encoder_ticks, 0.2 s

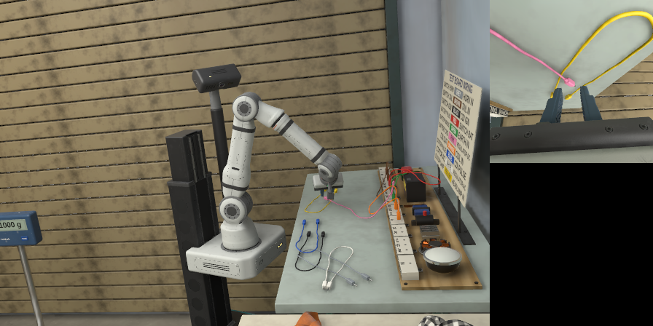R joints -16 9 128 48 68 46, 344 239 870, -37 61 -70, -85 -52 0, 26. Torso joints 307. Base. Camera 1146 -1566 1534, -53 81 -25, 85 51 -12
1870,2145,3499,2592,2825,2570,26,307,0,0,2048

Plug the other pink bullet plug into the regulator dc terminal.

1835,2167,3481,2587,2828,2563,21,307,0,0,2048
